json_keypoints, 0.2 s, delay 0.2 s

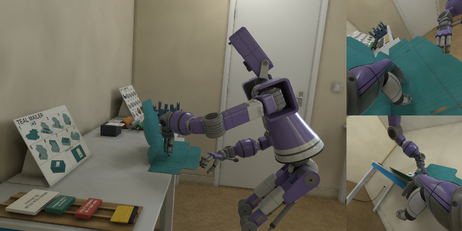R 349 -51 699, 48 52 -71, 48 52 71, 40, tips 15 19 125, 21 74 125, 4 74 125, -12 75 122. L 558 57 811, -1 6 -100, -9 99 6, 40, tips 15 -19 124, 21 -75 125, 4 -75 125, -13 -75 121. Base. Camera 348 1611 1314, 13 -97 -19, -99 -14 6
{"right": {"points": [291.5, -113.3, 784.0, 334.9, -66.7, 678.0, 363.8, -35.6, 720.4], "thumb": [15.0, 19.0, 124.5], "index": [21.1, 74.1, 125.1], "middle": [3.6, 73.9, 125.2], "ring": [-12.4, 75.0, 121.9]}, "left": {"points": [558.5, 49.7, 930.6, 555.1, 86.8, 812.7, 560.5, 26.9, 809.1], "thumb": [14.9, -19.4, 124.1], "index": [21.1, -74.6, 125.2], "middle": [4.0, -74.6, 125.1], "ring": [-12.6, -75.1, 121.4]}, "base": [0.0, 0.0, 0.000]}

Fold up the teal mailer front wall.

{"right": {"points": [291.4, -113.2, 784.2, 334.9, -66.4, 678.2, 363.7, -35.5, 720.6], "thumb": [14.9, 19.3, 124.5], "index": [21.1, 73.8, 125.2], "middle": [3.5, 74.1, 125.3], "ring": [-12.5, 75.1, 121.8]}, "left": {"points": [559.9, 49.1, 907.0, 556.6, 85.7, 788.8, 562.0, 25.5, 785.5], "thumb": [14.9, -19.1, 124.1], "index": [20.7, -74.2, 125.1], "middle": [3.4, -74.8, 125.1]}, "base": [0.1, 0.1, 0.000]}
